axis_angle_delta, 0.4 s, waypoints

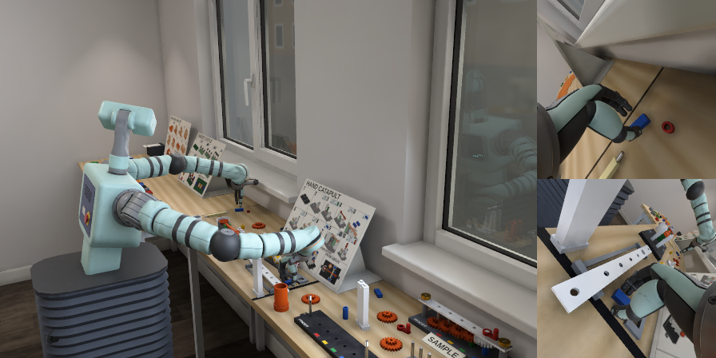R 526 -386 14, 0 0 -100, -18 98 0, 30, tips 12 18 104, 17 61 105, 3 61 106. L 694 386 38, 0 0 -100, -23 -97 0, 30, tips 12 -19 104, 18 -61 105, 3 -61 105. Base. Camera -231 -1771 816, 43 86 -27, 89 -46 -3

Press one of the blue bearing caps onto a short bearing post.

right position: 0.0 0.0 0.0; gripper: 1.5; thumb: 0.1 1.1 -0.1; index: 0.1 -0.7 -0.1; middle: 0.0 -0.7 -0.2
left position: 0.0 0.0 0.0; gripper: 3.0; thumb: 0.0 0.0 0.0; middle: 0.0 0.0 0.0
base: 0.0 0.0 0.0
